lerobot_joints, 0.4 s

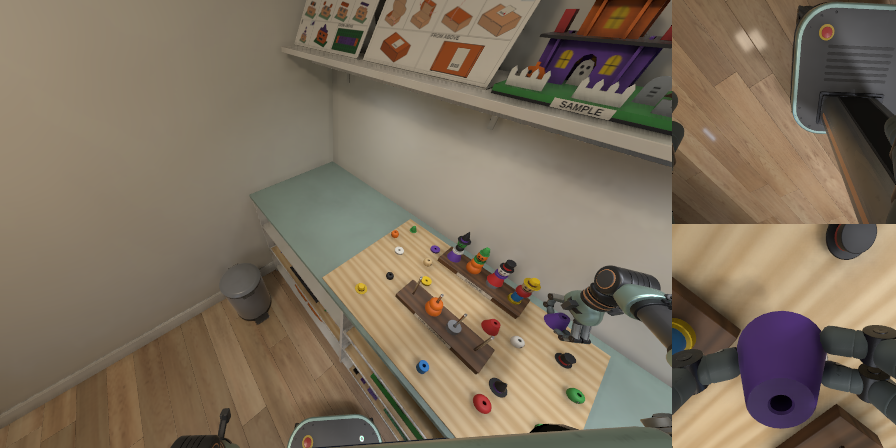R joints -2 62 62 65 -75 165, 358 -677 921, 0 -1 -100, -99 17 0, 42, tips 0 -32 130, 12 27 131, -12 28 130. L joints -52 4 121 2 -70 92, 124 249 806, 0 0 -100, -1 -100 0, 126, tips 0 75 145, 12 -74 147, -12 -74 147. Torso joints 850. Base. Camera 132 -7 1614, 70 -4 -71, -5 -100 0
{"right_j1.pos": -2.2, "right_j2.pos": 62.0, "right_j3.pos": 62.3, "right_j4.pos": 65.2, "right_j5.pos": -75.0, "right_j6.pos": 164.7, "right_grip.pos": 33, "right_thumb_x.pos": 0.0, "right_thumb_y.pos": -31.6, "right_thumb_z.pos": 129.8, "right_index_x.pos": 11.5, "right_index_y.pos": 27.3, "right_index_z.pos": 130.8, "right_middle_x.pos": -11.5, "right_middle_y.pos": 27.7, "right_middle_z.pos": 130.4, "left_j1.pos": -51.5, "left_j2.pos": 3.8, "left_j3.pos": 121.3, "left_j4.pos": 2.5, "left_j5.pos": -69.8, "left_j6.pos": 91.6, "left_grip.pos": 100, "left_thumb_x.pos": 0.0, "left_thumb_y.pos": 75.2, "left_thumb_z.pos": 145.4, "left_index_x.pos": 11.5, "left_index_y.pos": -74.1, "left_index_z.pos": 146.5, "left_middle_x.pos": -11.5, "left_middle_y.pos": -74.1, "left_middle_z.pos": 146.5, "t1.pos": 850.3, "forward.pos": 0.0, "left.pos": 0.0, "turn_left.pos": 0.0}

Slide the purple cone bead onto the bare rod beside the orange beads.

{"right_j1.pos": -4.3, "right_j2.pos": 63.6, "right_j3.pos": 81.4, "right_j4.pos": 64.2, "right_j5.pos": -82.1, "right_j6.pos": 150.6, "right_grip.pos": 21, "right_thumb_x.pos": 0.0, "right_thumb_y.pos": -26.7, "right_thumb_z.pos": 127.8, "right_index_x.pos": 11.5, "right_index_y.pos": 23.2, "right_index_z.pos": 128.7, "right_middle_x.pos": -11.5, "right_middle_y.pos": 23.6, "right_middle_z.pos": 129.5, "left_j1.pos": -51.5, "left_j2.pos": 3.8, "left_j3.pos": 121.4, "left_j4.pos": 2.4, "left_j5.pos": -69.8, "left_j6.pos": 91.6, "left_grip.pos": 100, "left_thumb_x.pos": 0.0, "left_thumb_y.pos": 75.2, "left_thumb_z.pos": 145.4, "left_index_x.pos": 11.5, "left_index_y.pos": -74.1, "left_index_z.pos": 146.5, "left_middle_x.pos": -11.5, "left_middle_y.pos": -74.1, "left_middle_z.pos": 146.5, "t1.pos": 850.2, "forward.pos": -0.2, "left.pos": 0.2, "turn_left.pos": 0.0}
